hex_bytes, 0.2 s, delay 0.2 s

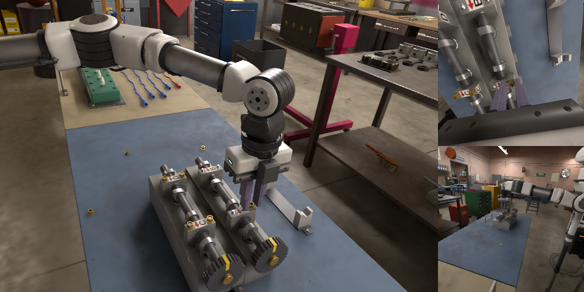R 87 402 458, -1 100 1, 91 0 42, 17. Base. Camera 530, 3 52 85, 100 -6 0

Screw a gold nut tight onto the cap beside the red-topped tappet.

8007FF8007F17FF2B0D75800800800
